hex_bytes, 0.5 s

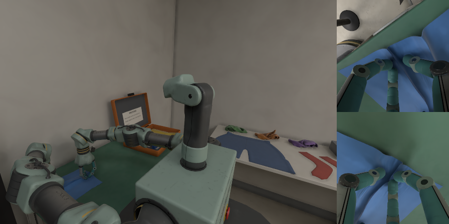R -434 605 729, 2 100 -2, 84 -3 -54, 13, tips 0 -23 147, 9 5 147, -8 5 147. L -532 606 574, 2 100 -1, -84 2 54, 15, tips 0 28 147, 8 -5 146, -9 -5 146. Base. Camera 622, 1 28 96, 100 -4 0

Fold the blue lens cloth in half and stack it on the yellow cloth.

7FF80480382E809800FFF8008077F87B27D47FE84F7CE7FE8058007FD7D27F9800F5D8008008097B8831804847827804800800800
